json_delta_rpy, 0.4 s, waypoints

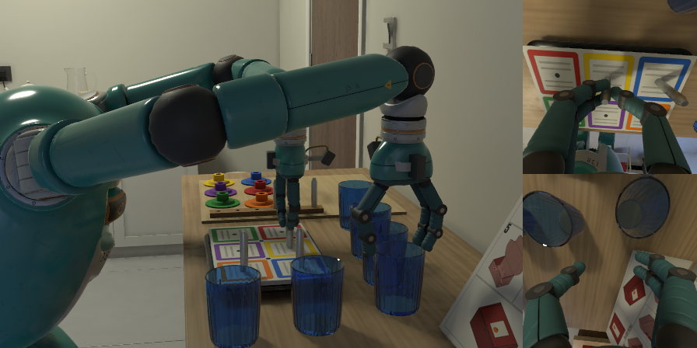R 586 -388 139, -1 3 -100, 97 25 0, 70, tips 0 -44 145, 12 43 146, -12 43 146. L 483 -94 86, 0 3 -100, 0 -100 -3, 0, tips 0 8 144, 12 -8 144, -12 -9 145. Base. Camera 294 -1209 436, 12 97 -22, 99 -13 -1

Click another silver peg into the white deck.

{"right": {"position": {"x": 0.7, "y": -0.2, "z": -0.5}, "thumb": {"thumb_x": 0.0, "thumb_y": 0.3, "thumb_z": 0.0}, "index": {"index_x": 0.0, "index_y": 0.4, "index_z": 0.0}, "middle": {"middle_x": 0.0, "middle_y": 0.5, "middle_z": 0.7}}, "left": {"position": {"x": 3.6, "y": 0.7, "z": -10.9}, "rotation": {"roll": 0.2, "pitch": 0.3, "yaw": -0.1}, "thumb": {"thumb_x": 0.0, "thumb_y": -7.7, "thumb_z": -3.6}, "index": {"index_x": 0.0, "index_y": 5.1, "index_z": -1.3}, "middle": {"middle_x": 0.0, "middle_y": 5.6, "middle_z": -1.6}}}
